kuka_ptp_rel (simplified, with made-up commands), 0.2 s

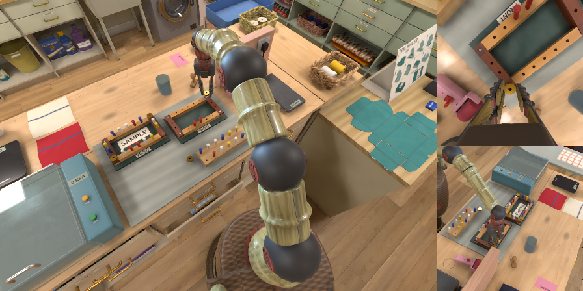R joints -5 46 17 54 0 63 -161, 802 66 80, 0 0 -100, 24 97 0, 27. Torso joints 243. Camera 48 177 838, 49 -11 -86, -22 -97 0

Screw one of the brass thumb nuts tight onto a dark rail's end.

PTP_REL {A1 0.01, A2 0.24, A3 0.16, A4 -0.02, A5 0.01, A6 -0.38, A7 -0.01}
GRIP(17.6)
